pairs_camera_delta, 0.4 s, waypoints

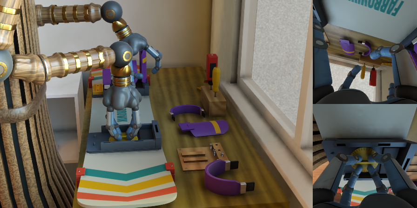R -112 102 1520, 1 93 36, 77 22 -60, 30, tips 0 -25 179, 24 0 179, 0 24 178, -24 0 178. L -32 -113 1733, 48 81 34, -80 24 55, 46, tips 0 33 163, 144 0 160, 0 -32 163, -146 0 157. Base. Camera 743, -1 -92 -38

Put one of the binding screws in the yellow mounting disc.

R: position x=+3 y=-7 z=-4 rotation rx=+0.2 ry=-0.1 rz=-0.3 grip=+2 thumb thumb_x=+0 thumb_y=+0 thumb_z=+0 index index_x=+1 index_y=+0 index_z=+0 middle middle_x=+0 middle_y=+1 middle_z=+1 ring ring_x=-1 ring_y=+0 ring_z=+1 | L: position x=+11 y=-1 z=-5 rotation rx=+0.0 ry=-0.2 rz=+0.4 grip=-12 thumb thumb_x=+0 thumb_y=-8 thumb_z=-1 index index_x=+2 index_y=+0 index_z=-2 middle middle_x=+0 middle_y=+8 middle_z=+0 ring ring_x=-1 ring_y=+0 ring_z=+0 | base forward=+0 left=+0 turn_left=+0.0
